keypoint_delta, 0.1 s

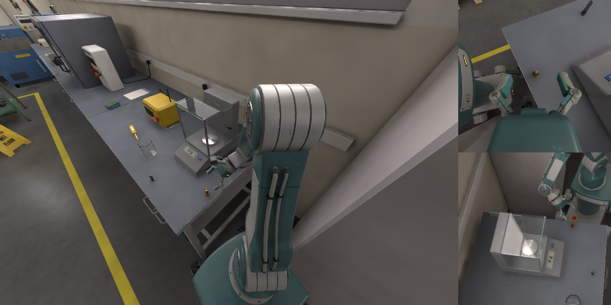R -78 547 360, -73 63 -25, -39 -9 91, 70. Camera 664, 0 72 69, 100 0 0

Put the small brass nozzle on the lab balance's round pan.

R516523495478486507499496515
